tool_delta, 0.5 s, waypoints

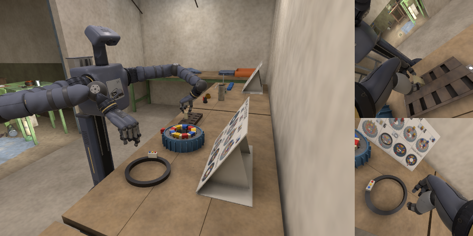R -190 338 635, 0 100 0, 93 0 -37, 18, tips 15 23 124, 15 70 126, 7 44 74, -10 41 66, -21 39 59. L 45 430 1224, -4 100 2, 92 4 -39, 12, tips 15 -27 125, 15 -65 126, 7 -44 74, -10 -40 66, -21 -39 60. Base. Camera 505, -1 36 93, 100 4 0

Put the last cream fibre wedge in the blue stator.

R500500500500501501501t500501500i500499500m500500500r500500498l500500499 L499499471500500499488t501485495i502516495m500500495r500500495l501499495 B499500500
